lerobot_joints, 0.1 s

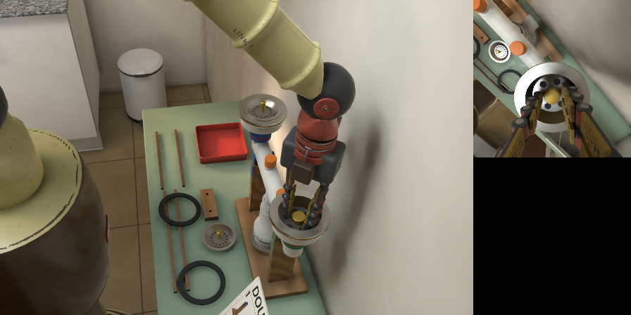R joints 17 14 30 88 0 48 112, 582 -171 327, -1 0 -100, 78 -63 -1, 31. Torso joints 419. Camera 351 -675 1011, 15 69 -71, 98 -19 2
{"j1.pos": 17.3, "j2.pos": 14.5, "j3.pos": 30.3, "j4.pos": 87.7, "j5.pos": -0.1, "j6.pos": 48.0, "j7.pos": 111.6, "grip.pos": 24, "t1.pos": 418.8}

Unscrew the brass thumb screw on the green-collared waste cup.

{"j1.pos": 17.3, "j2.pos": 14.5, "j3.pos": 30.3, "j4.pos": 87.7, "j5.pos": -0.1, "j6.pos": 48.0, "j7.pos": 111.5, "grip.pos": 11, "t1.pos": 418.8}
